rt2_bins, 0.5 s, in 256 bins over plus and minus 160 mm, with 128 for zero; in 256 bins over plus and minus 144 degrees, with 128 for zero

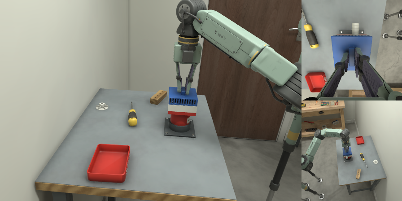R 693 1 162, 0 0 -100, -99 17 0, 13. Base. Camera 889 754 473, -10 -90 -43, -99 9 4

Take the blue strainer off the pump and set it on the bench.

0 129 128 136 128 128 128 254 128 128 128
